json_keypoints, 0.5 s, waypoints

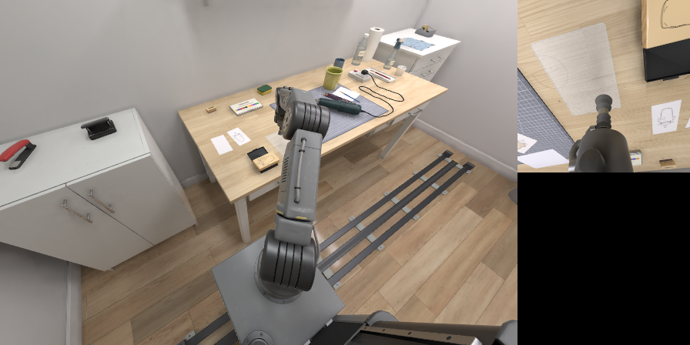R 560 -358 841, 0 0 -100, 0 100 0, 40. Base. Camera 4 111 1440, 53 -32 -79, -52 -85 0
{"arm": {"points": [559.8, -357.7, 961.2, 559.8, -387.7, 841.2, 559.8, -327.7, 841.2]}, "base": [0.0, 0.0, 0.000]}

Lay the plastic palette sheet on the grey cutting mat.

{"arm": {"points": [559.9, -356.9, 961.5, 559.9, -386.9, 841.5, 559.9, -326.9, 841.5]}, "base": [0.0, -48.6, 0.000]}
